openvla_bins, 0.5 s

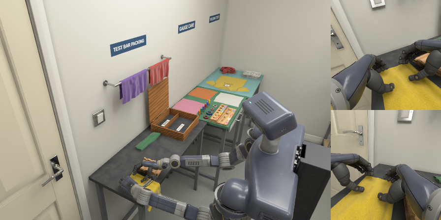R -160 396 1364, -62 79 2, -77 -61 19, 47, tips 16 14 125, 21 76 125, 4 76 125, -13 76 122, -28 78 109. L -198 425 1310, -10 43 90, 78 59 -20, 49, tips 17 -13 124, 21 -76 125, 4 -77 125, -12 -77 122, -27 -79 109. Base. Camera 1831, 1 -88 -48

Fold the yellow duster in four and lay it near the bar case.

111 124 136 128 128 128 123 127 130 128 128 128 128 128 128 128 128 128 128 128 128 128 112 124 136 128 128 128 125 127 125 128 128 128 128 128 128 128 128 128 128 128 128 128 128 128 128
